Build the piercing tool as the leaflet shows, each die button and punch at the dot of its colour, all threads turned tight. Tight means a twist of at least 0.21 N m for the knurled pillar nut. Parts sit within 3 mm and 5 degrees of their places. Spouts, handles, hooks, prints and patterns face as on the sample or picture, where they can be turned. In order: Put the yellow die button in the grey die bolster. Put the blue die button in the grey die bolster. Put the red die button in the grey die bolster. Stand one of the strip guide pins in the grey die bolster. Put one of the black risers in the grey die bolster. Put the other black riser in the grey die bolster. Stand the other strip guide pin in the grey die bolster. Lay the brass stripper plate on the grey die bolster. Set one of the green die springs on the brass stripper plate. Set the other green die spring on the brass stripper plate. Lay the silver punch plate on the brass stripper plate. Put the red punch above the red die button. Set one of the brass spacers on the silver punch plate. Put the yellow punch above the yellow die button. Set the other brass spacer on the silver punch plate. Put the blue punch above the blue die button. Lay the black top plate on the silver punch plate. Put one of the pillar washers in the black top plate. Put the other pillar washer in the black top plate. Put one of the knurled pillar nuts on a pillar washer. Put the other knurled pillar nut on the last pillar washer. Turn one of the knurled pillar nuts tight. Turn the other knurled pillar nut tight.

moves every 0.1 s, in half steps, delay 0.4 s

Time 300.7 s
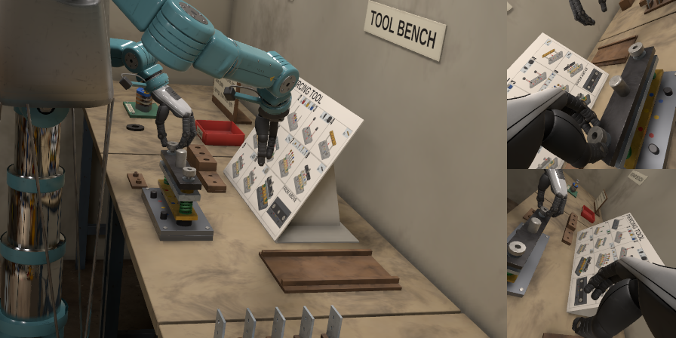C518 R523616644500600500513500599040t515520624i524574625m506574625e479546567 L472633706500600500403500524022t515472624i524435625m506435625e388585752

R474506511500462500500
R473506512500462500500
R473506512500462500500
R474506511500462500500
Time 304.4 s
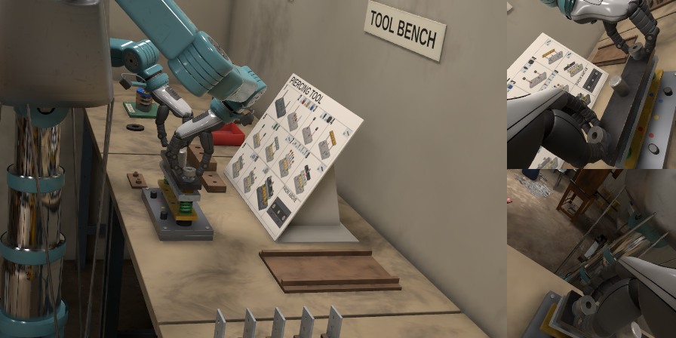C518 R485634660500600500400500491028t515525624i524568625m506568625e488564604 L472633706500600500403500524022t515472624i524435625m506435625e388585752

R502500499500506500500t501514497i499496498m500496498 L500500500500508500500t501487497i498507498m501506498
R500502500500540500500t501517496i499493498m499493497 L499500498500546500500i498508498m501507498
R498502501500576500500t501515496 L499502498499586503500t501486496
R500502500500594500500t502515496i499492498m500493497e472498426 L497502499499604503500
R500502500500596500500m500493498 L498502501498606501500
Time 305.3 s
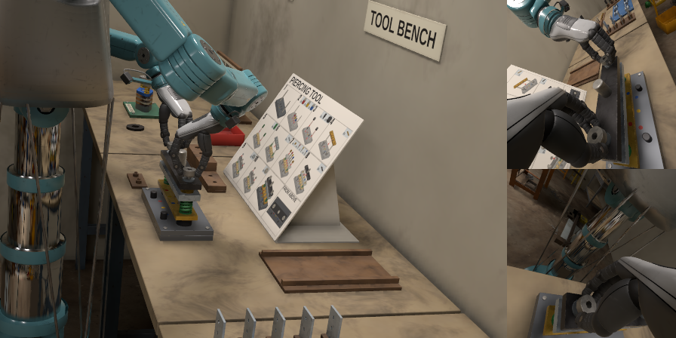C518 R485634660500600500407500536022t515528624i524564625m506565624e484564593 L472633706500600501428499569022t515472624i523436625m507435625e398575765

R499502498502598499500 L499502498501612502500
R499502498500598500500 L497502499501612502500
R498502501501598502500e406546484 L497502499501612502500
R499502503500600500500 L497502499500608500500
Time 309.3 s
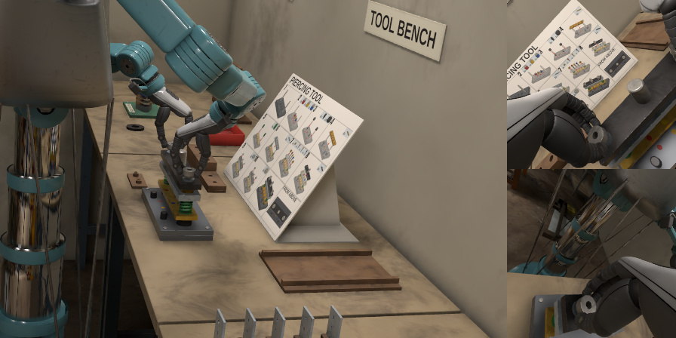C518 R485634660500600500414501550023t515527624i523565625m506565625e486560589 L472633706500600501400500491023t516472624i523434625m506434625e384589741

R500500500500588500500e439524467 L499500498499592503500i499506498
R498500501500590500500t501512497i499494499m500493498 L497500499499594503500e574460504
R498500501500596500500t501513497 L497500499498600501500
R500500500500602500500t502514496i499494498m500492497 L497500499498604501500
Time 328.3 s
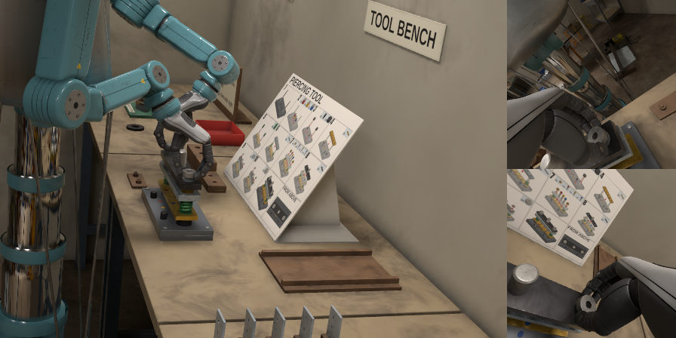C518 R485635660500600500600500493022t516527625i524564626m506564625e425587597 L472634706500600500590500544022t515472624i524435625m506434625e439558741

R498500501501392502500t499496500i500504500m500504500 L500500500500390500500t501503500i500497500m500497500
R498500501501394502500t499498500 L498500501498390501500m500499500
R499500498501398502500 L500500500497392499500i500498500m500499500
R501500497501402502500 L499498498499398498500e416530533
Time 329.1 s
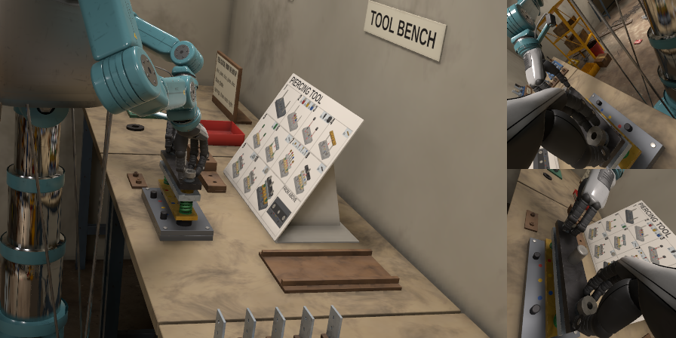C518 R485635661501600499537500593033t516522625i524571626m506570625e462566570 L472635706499600501482499598033t515477625i524430625m507430625e413567767

R501498502501404502500 L502498499500402500500
R499498503501400502500 L503500501500396500500
R499498503500396500500t500505500i500495500m500497500e541508582 L500500500502392499500t500495500i500503500m500504500
R499500503500394500500t500506500i500493500m500495500 L498502501503390501500t500493500i500505500m500505500
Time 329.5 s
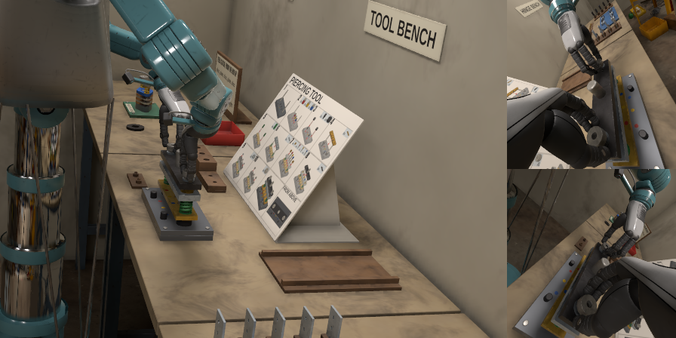C518 R485635660501600499473501596034t515522625i524571626m506571625e480556575 L472634706500600500424500565033t515478625i524429625m507429625e397576765

R503500501498404501500t500506500i500493500m500495500 L498502501503400501500i500505500m500505500
R500500500498446501500t499501500i500493500m500495500 L497502499502444499500t500499500i500505500m500505500
R500500500499488498500i500498499m500498500 L499500498502488499500t501498499i500501500m500501500
R500500500499508498500t500508498i499495498m500498499 L499500498501508502500t501492498i499503499m500503498
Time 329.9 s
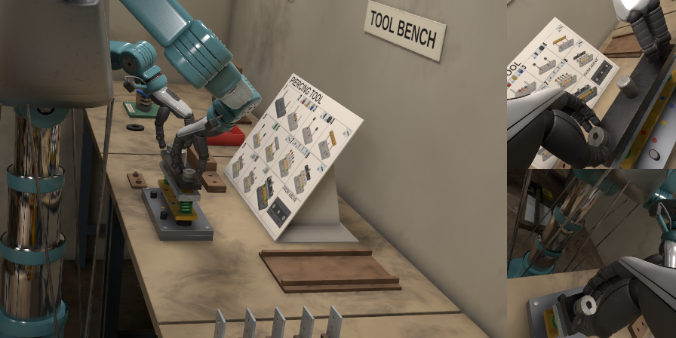C518 R485635660500600501416500554032t515523625i524570626m507570625e488557589 L472634706500600499400500496032t515477625i524430625m507430625e386588744

R500500500497520499500t501515496i499493498m499496498 L499502498501520502500t501485496i499505498m500505497
R500500500500552500500t502519495i498491497m499493497 L501502497500554500500t501482495i498508498m499508497
R500500500500584500500 L499500498500588500500e511480610
R500500500500600500500i498490497m500493497 L499500498498604501500i499507498
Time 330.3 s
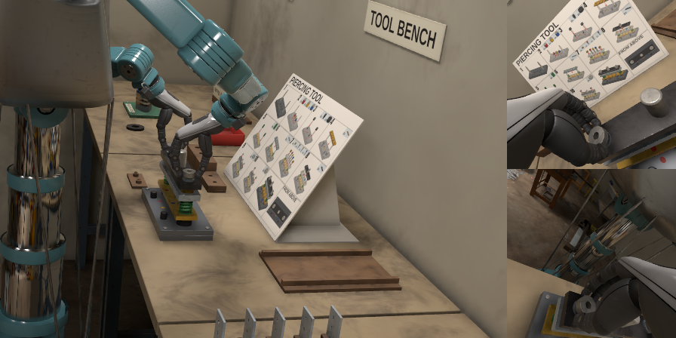C518 R485634660500600501401500515025t515525625i524564626m507565626e492558599 L472634706501600500411500453025t515474625i524434626m507434626e384590728

R500500500500602500500e470484426 L500500500498606501500t502484496
R500500500500600500500 L499500498498604501500t502485496
R500500500502596499500t502516496e453502441 L499500498498600501500
R500500500502590499500t503517495e440518450 L499500498498592501500
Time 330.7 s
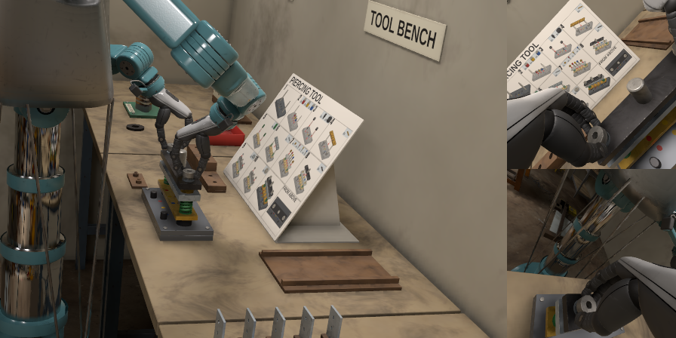C518 R485635660500600500413500549022t515527625i524564626m506565625e489557591 L472634706500600501401500489022t515471624i523434625m506435625e385588741

R500500500501586502500 L499500498498586501500
R500500500501586502500 L499500498499588503500
R498500501500590500500 L499500498499594503500e572470487
R498500501499596498500e388574503 L497500499498600501500
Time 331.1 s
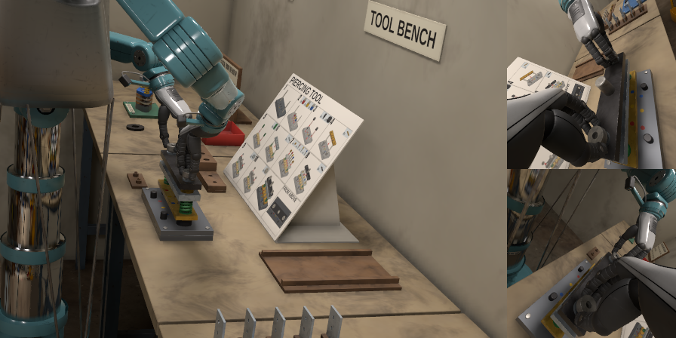C518 R485635660500600499468501595022t515527625i524564626m506565625e481555576 L472634706500600501421500561022t515472624i524435625m506435625e396577764

R500500500499602498500 L497500499498604501500
R500500500500604500500 L496500497498606501500
R502500499500604500500 L496500497500608500500
R500500500499604498500 L497500499500608500500
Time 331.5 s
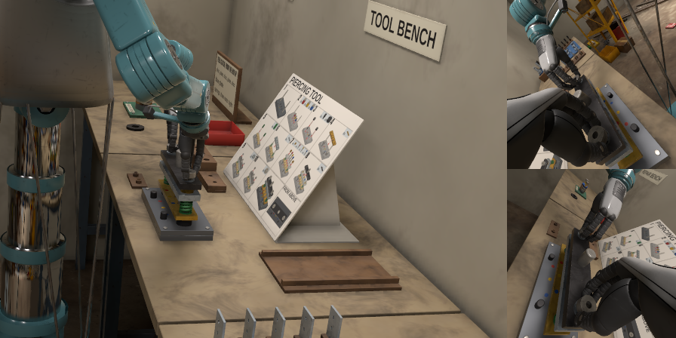C518 R485635660499600500530500595022t515527625i524564626m506565625e466563570 L472634706500600501475499597022t515472624i524434625m506435625e412567768

R500500500497604499500e403554612 L497500499500606500500t500484495
R499500498497586499500t501510498i499495499m500496499 L497500499500586500500t500491498i499504499m500504499
R499500498497548499500t500501500i500499500m500499500 L497500499502548499500t500499500i500501500m500501500
R498500501497496499500t500499500i500501500m500501500 L497500499503498501500t501500500i500499500m500499500
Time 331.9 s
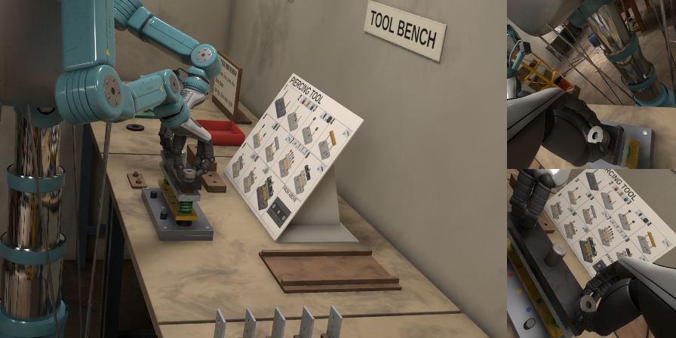C518 R485635660499600501587500549022t516527625i524564626m506565625e440580578 L472634706500600500550500587022t515472624i524435625m505435625e429563755

R500500500500442500500t500499500i500501500m500502500 L497502499503442501500t501501500i500498500m500498500
R500500500500406500500t499498500i500502500m500503500e579460393 L499502498500404500500t501501500i500497500m500497500e448524586
R498500501500394500500t499498500i500503500m500503500 L500502500499390498500t501501500i500496500m500497500
R498500501501392502500t499496499i499506499m500504500 L498500501500388500500t501502499m500497500
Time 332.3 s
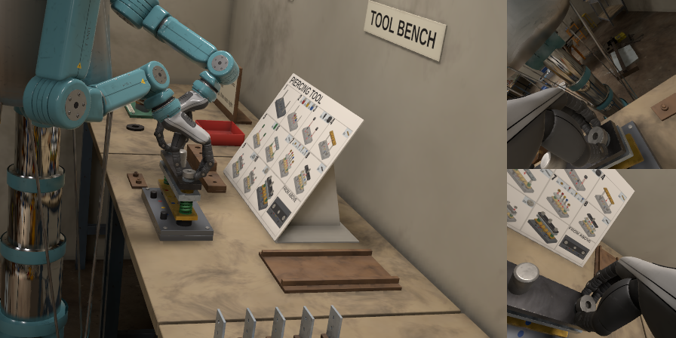C518 R486635660500600500600500493023t516526625i525564626m506565625e425587597 L472634706500600499590500544023t514473625i524435625m505435625e438558741

R496500502501392502500t499498499i499504499 L500500500500388500500i500499500
R497500499501394502500 L500500500499390498500m500498500
R499500498501400502500t500501500 L500500500499394498500t500501500i500499500
R501500497501404502500 L500498500497400499500m501499500e418530525
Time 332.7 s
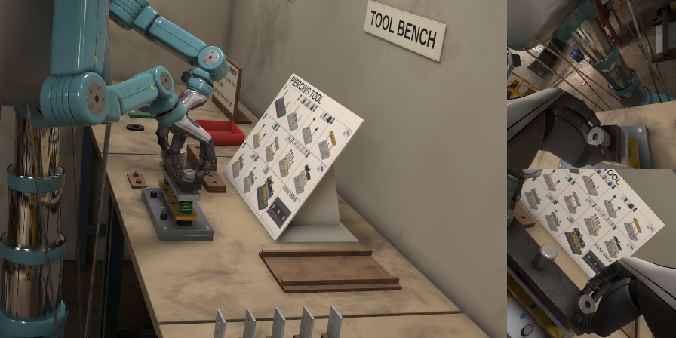C518 R486635660501600500588499547029t516524625i525567626m506568625e439580580 L472634706500600500552500586029t514476625i524432625m505432625e429562755

R503500496501410502500 L500498500496406497500e419542500
R504498498501414502500 L500498500499410498500
R502498499501412502500 L501498497502408499500
R502498499501406502500 L501498497502404499500
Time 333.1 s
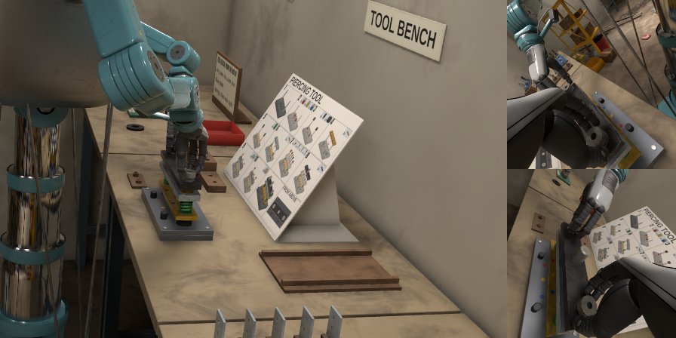C518 R485635660501600500531500595034t515522624i524571625m506571625e465564570 L472635706499600501475498597032t515477624i524430625m505430625e412568767

R500498500501402502500 L500500500501398497500
R499498503500398500500 L501500502501394497500
R499500503500394500500t500505500i500496500m500496500 L501500502502392499500t500495500i500504500m500505500
R500500500498394501500e536506590 L500500500503390501500
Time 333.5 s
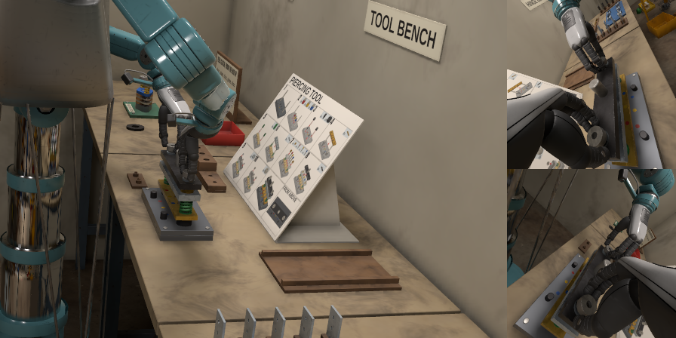C518 R485635660501600500467501594033t515523624i524571625m506571625e481555576 L472634706499600500420499560033t515478624i524429625m506429625e396577764

R502500499498420501500i500496500m500495500 L499500498502416499500i500504500m500505500
R501500502500466500500t499499500i500496500m500495500 L499500498502464499500t500496500i500504500
R498500501499500498500i500496500m500500501 L498500501501498502500t500501500i500504500m500501499
R500500500497512499500t499504499i500499500m500499500 L498500501501510502500t501500500i500499500m500502499
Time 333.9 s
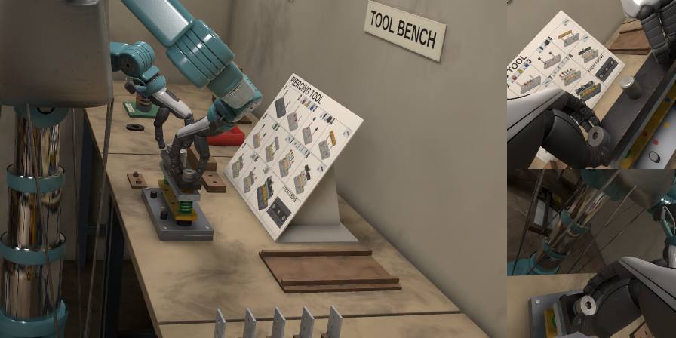C518 R485635660500600501412500547031t516524624i524570625m506570625e489557591 L472634706500600499401500487032t515477624i524430625m506430625e385588741

R502500499500532500500t501512497i499499499m500498498 L500500500500534500500t501494498i499502499m500504498
R500502500500566500500t502516496i499496498m500495497 L499502498500570500500t501487497i499505498m500507498e502490589
R500500500500592500500t502514497m500494498 L499500498500596500500t501487497i499506499m500507498
R498500501500602500500t502514497i499494499m499493498 L499500498500606500500t500490498m500506498
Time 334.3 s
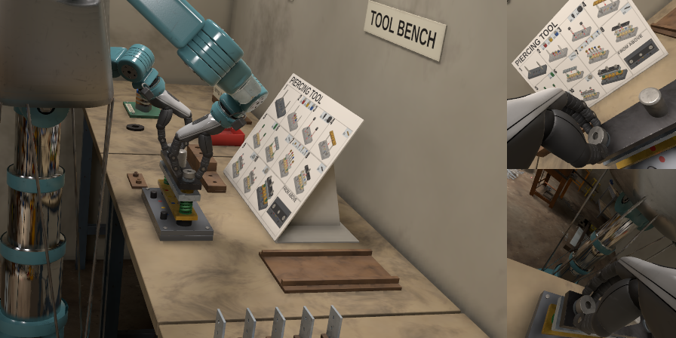C518 R485635660500600501401500515026t515524625i524565625m506566626e492558599 L472634706500600500411500454025t515474624i524434625m506433626e384590728

R500500500500602500500t502515497e469482428 L499500498497604499500t500489498
R500500500500598500500t502515496 L499500498496602502500t501488497i499506498m500507498
R498500501502594499500e446510445 L499500498498600501500
R498500501503592501500i499493498m500493497e417542451 L497500499498596501500t502487496m500508497
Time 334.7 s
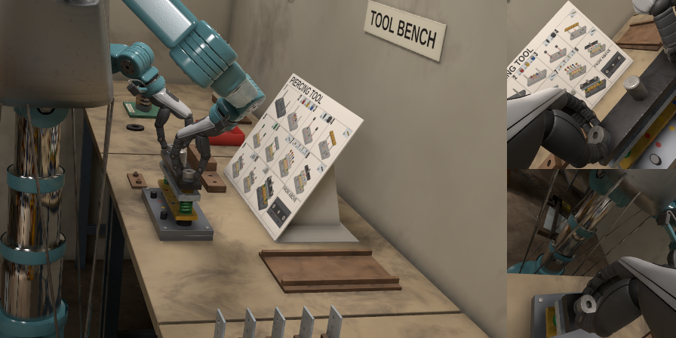C518 R485635660500600500417500555023t515528624i524566625m507566625e488557589 L472634706499600501400500497023t515472624i524434625m506435625e385588744

R498500501503592501500e404554465 L497500499499592503500t501485496
R499500503500596500500 L497500499499596503500t501486496e577462495
R499500503500600500500 L497500499498604501500i499507498
R501500502500602500500 L497500499498606501500
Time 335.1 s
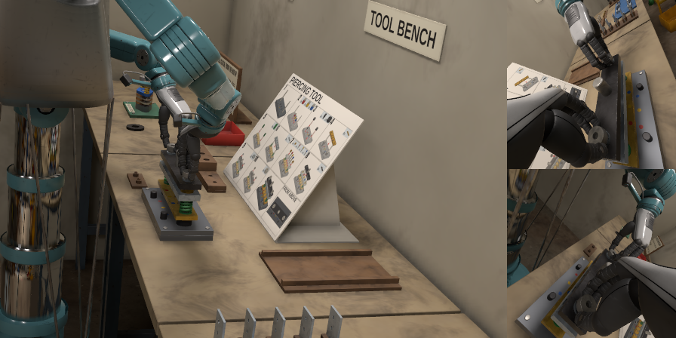C518 R485635660501600499474501597023t515528624i523566625m506566625e480556575 L472634706500600501426500567022t515472624i524435625m506435625e398576765

R503500501499604498500 L497500499498606501500
R502500499499606498500 L497500499498606501500
R502500499499606498500 L497500499500606500500
R502500499498604501500 L497500499500606500500
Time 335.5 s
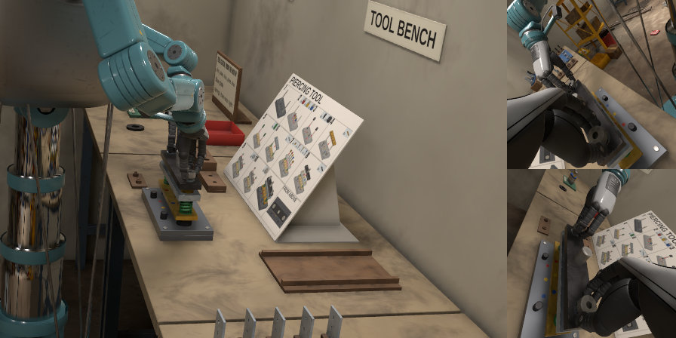C518 R485635660500600500542500591023t515528624i523565625m506566625e459568570 L472635706500600501488499599022t515472624i524434625m507435625e414567766

R499500498498594501500e443534602 L497500499500598500500
R499500498497558499500 L497500499503560501500t502485496i499505499
Rt502513497i500496499m500494498
Rt502511497m500495499
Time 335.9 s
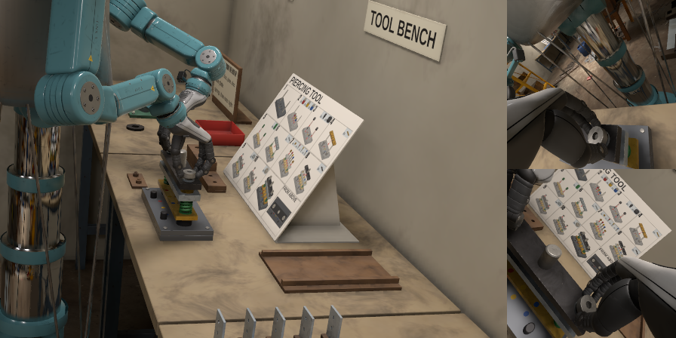C518 R485635660500600501593500537023t515527624i523565625m506566625e431583584 L472635706500600500561500579022t515472624i524435625m507435625e431562752

Rt501513497 L498500501500500500500
R500500500t501514496i499494498m500494498
Rt501515496m500493497
Rt501511497i499496499m500495498 Lt501489497i500503499m500505498
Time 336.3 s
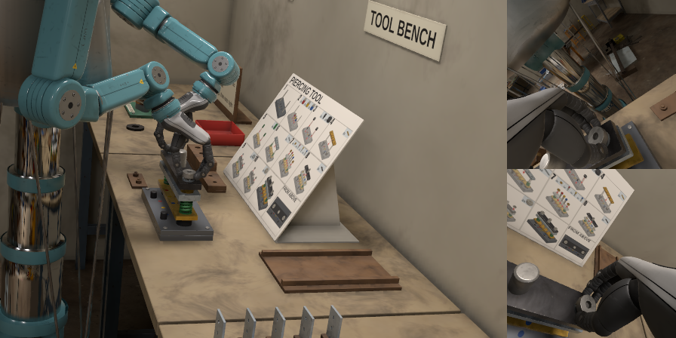C518 R485635660500600501600500494023t516527624i524565625m506565625e423588598 L472634706499600500590501544022t515473624i523435625m507435625e438558740

R500500500500502500500t500503500i500499500m500499500 L497500499502502499500t500497500i500501500m500501500
R500500500500494500500t500499500i500501500m500501500 L497500499502492499500t500501500i500499500m500499500
R500500500500456500500t500499500i500502500m500502500e536486445 L498502501499452498500t500501500i500498500m500498500
R500502500500416500500t500499500i500502500m500502500 L498502501499412498500t500501500i500498500m500498500
R500500500500398500500t500498500i500503500m500503500 L500502500500394500500t500501500i500497500m500497500e438526592
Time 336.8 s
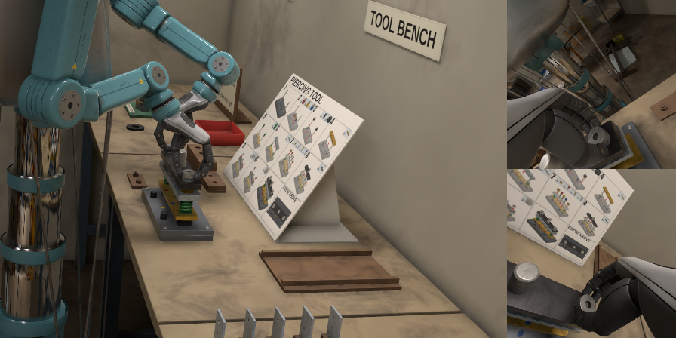C518 R485635660500600500600500494023t516527624i524565625m506565625e423588598 L472634706499600500590501544023t515473624i524435625m507435625e439558740

R498500501501394502500t500497500m500503500 L500500500500390500500t501502500i500497500
R498500501501392502500 L500500500500388500500m500498500
R497500499501392502500 L500500500499388498500m500498500
R497500499501396502500t499500500i500501500m500501500 L502500499499392498500i500499500m500498500
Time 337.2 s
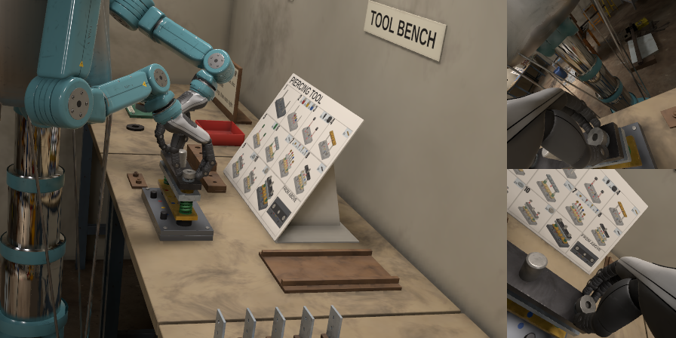C518 R486635660501600500597499524027t516525625i524567625m506567625e430585588 L472635706500600500572500570027t514476624i524434625m507433625e433561748

R501500497499400503500 L502498499497396499500i500499500e417528531
R503500496499406503500 L499498498497402499500e414542505
R503498496501412502500 L500498500499408498500
R502500499501414502500 L500498500501410497500
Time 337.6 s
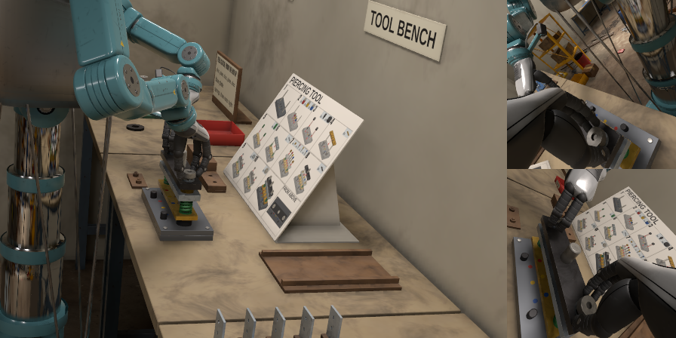C518 R485635661501600500552500586033t516522625i524570625m506570625e455570571 L471635706499600501499499600032t515477624i524431625m507431625e417566765

R502500499501408502500 L502498499501406497500
R501498502501402502500 L502500499501400497500
R499498503501398502500 L502500499502394499500
R498500501500396500500t500506500i500496500m500496500 L500500500502390499500t500495500i500503500m500504500
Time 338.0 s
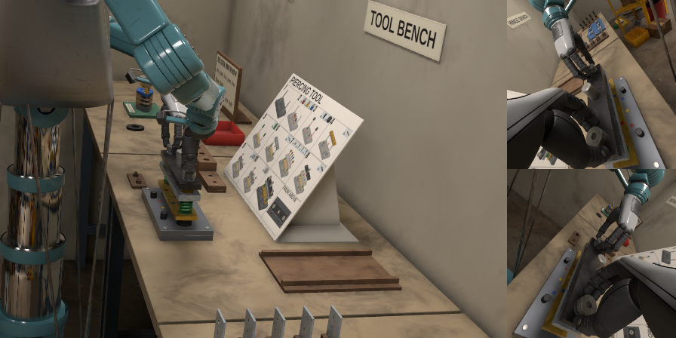C518 R485635660501600499485501599033t515523625i524570625m506571625e477557573 L471635706499600500433499575033t515478624i524430625m507429625e400574766

R500500500500394500500m500495500 L501500502502388499500i500504500m500505500
R500500500498412501500t500506500i500496500m500495500e531500576 L498500501502408499500t500495500i500504500m500505500
Rt499500499i500496500m500495500 Lt500500499i500504500m500505500
R500500500497494499500i500496500m500499500 L498500501503494501500t500501500i500504500m500501500
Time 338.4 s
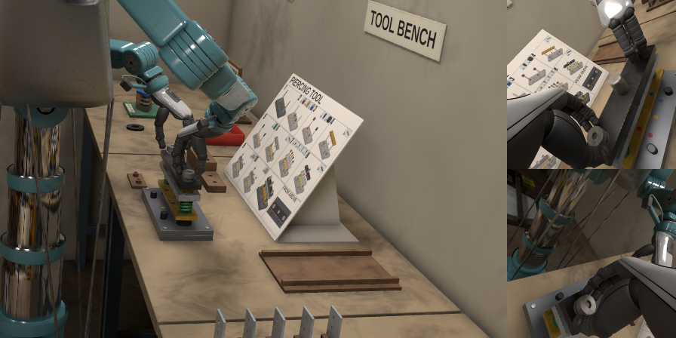C518 R485635660500600500425500566033t515523625i524570625m506571625e486557586 L472635706499600499401499512033t515478624i524430625m507429625e387586749

R500500500499510498500t499502499i499501500 L498500501501510502500t500495499i500501500m500503499
R500500500500526500500t500509499i499499500m500497499 L499500498500526500500t501488498i499503499m499505498
R500500500500560500500t501514497i499496499m500494498 L499500498500562500500t501483496i499506498m499508497e503490578
R500502500500588500500t502518496i499493498m500492497 L499500498500592500500t501489497i499505498m500506497
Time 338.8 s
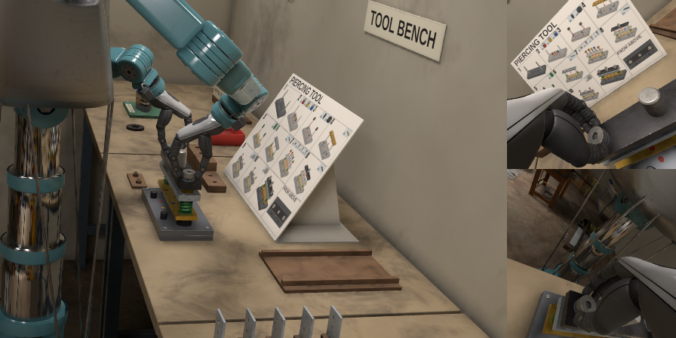C518 R485635660500600500401500514025t516526625i524566625m506566626e491558599 L472635706500600499412500453025t515474624i524434625m507433626e384590727

R498502501500600500500i499493498 L500500500500604500500
R499500498500602500500i499493498m499492497 L499500498498606501500t501489497i499506498
R499500498500600500500 L499500498498604501500m500506498
R498502501502596499500t503516495e448504441 L499500498498600501500t500491498i499505499m500505498
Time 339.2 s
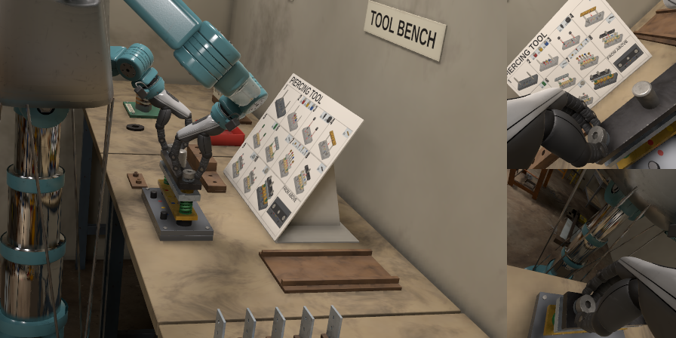C518 R485635660500600500407500536023t514527624i524566625m506566625e490558594 L472635706500600500403500475023t515472624i524434625m506434626e384590735

R498500501502592499500e438520451 L499500498498594501500
R497500499502588499500 L499500498496590502500
R496502502500590500500 L497500499496594502500
R497500504500596500500 L497500499498600501500t499489497m500505499
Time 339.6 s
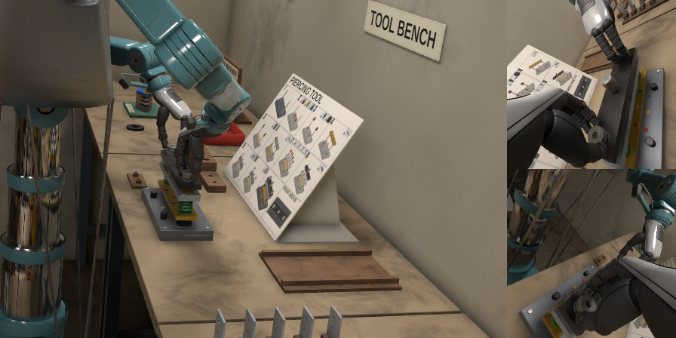C518 R486635660500600499455501589022t515528624i524565625m506565625e482556578 L472635706500600501413499549023t515472624i524434625m506434625e392581760

R499500503502602499500e375580512 L499500498500604500500t497487496i500507498m500506498
R500500500502604499500 L499500498498606501500t497491498i500505499m500504499
R500500500499604498500t506517495 L497498499498608501500t496490497i500505499m500505499
R502500499497604499500 L496500497500608500500t496488497i499506499
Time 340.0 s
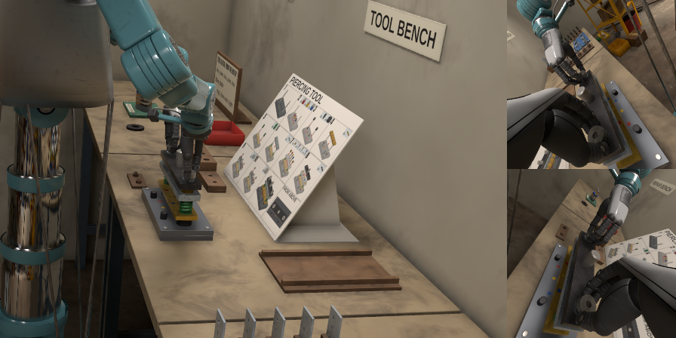C518 R485635660500600499519501598022t514528624i524565625m506565625e468562570 L472635706500600501464499593023t517472624i523434625m506434625e409569768

R502500499499604498500 L501500497500606500500t495486496m500507498
R500500500499602498500e411544618 L503498496500604500500m500508497
R499500498498572501500t509517496 L505498493499572498500t492488496i500502499
R500500500498532501500 L504498491499532498500t490489496
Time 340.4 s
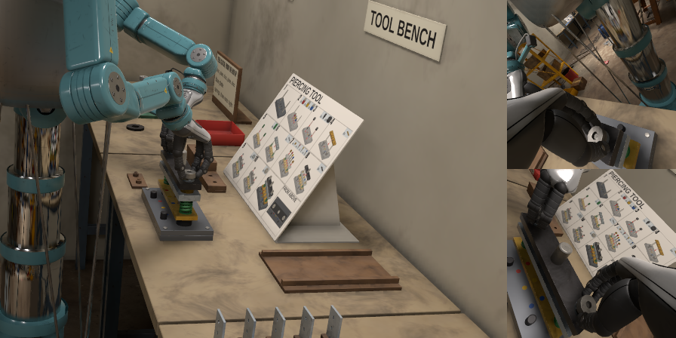C518 R485635660499600501581500559022t513528624i524564625m506565625e442578577 L472635706500600500539500592022t518472624i524435625m506434625e426564758

R499500503t511516496i498492498
Lt488489496
Rt510514496i498493498m500495498 Lt491490497i500501500m500507497
Rt504506499i499497499m500498499 Lt496496499m500503499
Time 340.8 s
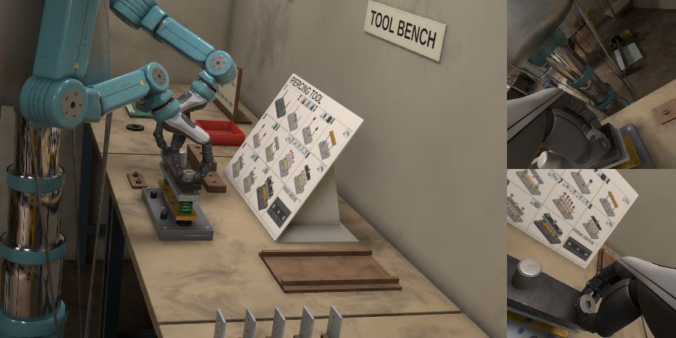C518 R485635660500600501600500497021t511529624i525565625m506564625e424587596 L471635707499600500588501547018t522469624i523438624m506434625e438559742

Rt500499500i500501500m500501500 Lt501500500i500499500m500499500
Rt500499500i500501500m500501500 Lt501501500i500499500
Rt501498500i500502500m500502500 Lt499501500i500498500m500498500
Rt501498500i500502500m500502500 Lt498502500i500498500m500498500
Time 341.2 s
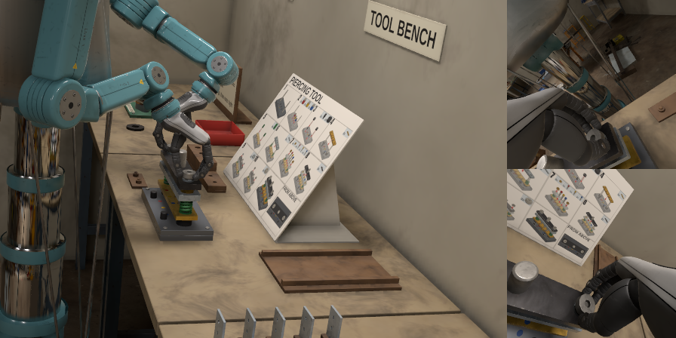C518 R485635660500600500600500494021t511529624i525565625m506564625e423588598 L471635707499600500590501544019t520470624i524438624m506434625e438559741

Rt501496500i500504500m500504500 Lt498502500i500497500m500496500
Rt503496500m500504500 Lt498502500
Rt504498500i499502500
Lt498501499
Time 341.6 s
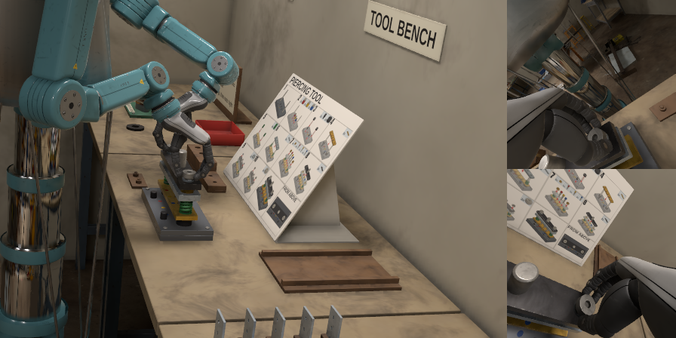C518 R485635660500600500600500493026t510526624i525567625m506566625e423588598 L472634706499600500590501544023t523473624i524436624m506432626e438559741

R500500500500498500500t502500500 L500500500500498500500
R500500500500472500500m501501500 L500500500500472500500
R500500500500442500500t501500500 L500502500500442500500
R499500498500424500500 L500502500500424500500t500499500
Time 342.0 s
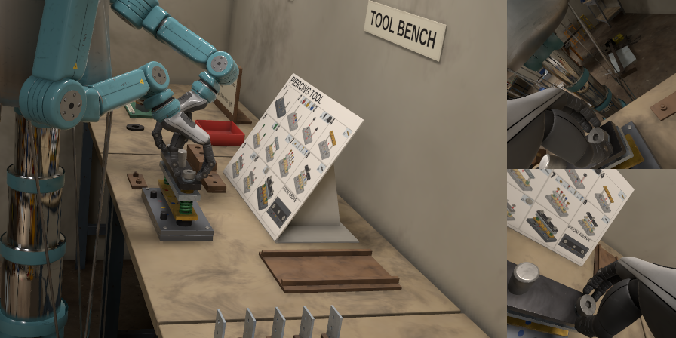C518 R485635660500600500600500493033t513523624i524570625m506570625e423588598 L472634706500600500590500544029t522475624i524433624m506429626e438559741

R502500499500422500500t501501500i500498500m500499500e578460411 L500500500500422500500t495501501i500499501m501502500e456516566
R502500499503446501500t501507500i500495500m500493500 L501498502500446500500t495496501i500502501m501506500
R502500499503476501500t500510500m500490500 L501500502498476501500t496502501
R498500501t500504500i500495500m500495500 Li500505500m500506499
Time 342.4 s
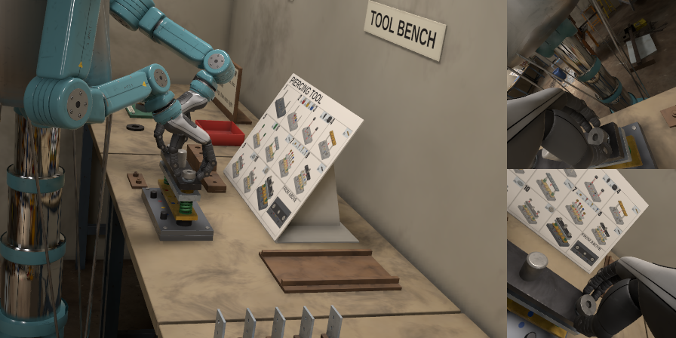C518 R485635660500600500598500521033t514523624i524571625m507571625e427586591 L472635706500600500574500567030t520476623i524433624m506429626e435560746

R500498500500502500500t500499500i500499500m500499500 L498500501500502500500t499500500i500503500
R500500500500512500500t501512496i499494498m499494497 L500500500500512500500t501486497i499506498m499506498
R500500500500522500500t503528490i498487496m499486494 L501500502500522500500t502471491i498512496m499512495
R500500500500528500500t504536485i497483494m499482492 L500500500500530500500t504460483i497519493m499518491
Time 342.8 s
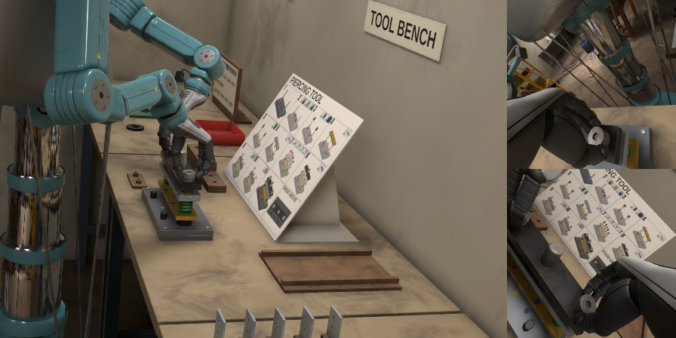C518 R485635660500600500586500551024t515527625i524567625m507566626e438580579 L472635706500600500549500587027t516476624i524434626m507434626e428563755

R500498500500532500500t504529489i498486496m499485494 L500500500500532500500i497519493m499518491
R500498500500534500500t506532487i498485495m499484493 L498498501500534500500t503462483i497520492m499519491
R502500499498534501500t508536484i497483494m499482491 L497498499500534500500
R501500497498534501500t510537483m499481491 L497500499502534499500t500464484m501517492
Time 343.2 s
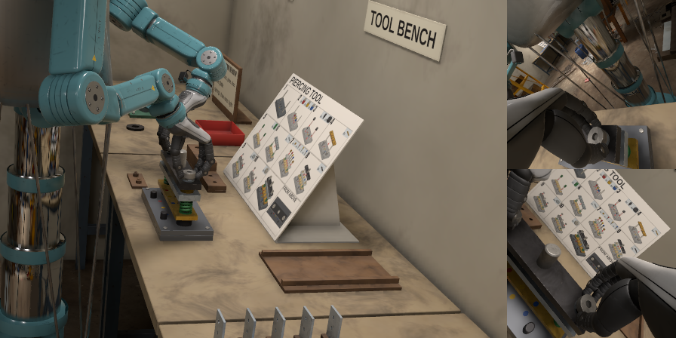C518 R485635660500600500591500542021t514529624i524565625m506565625e436581581 L472635706500600500558500582021t516472624i524437625m506436625e430562753

R501498497499534498500t511536484 L498498501502534499500t498465485i496519493m502515493
R501498497499534498500t512535484i497485494 L498498501500534500500t497467486i496517493
R501498497500534500500t512534486m500482492e484510538 L498500501501532502500t495469488i496516494m501514494
R500498496498524501500t513532486m500483492 L498500501501522502500t494471488i496515494m500513494
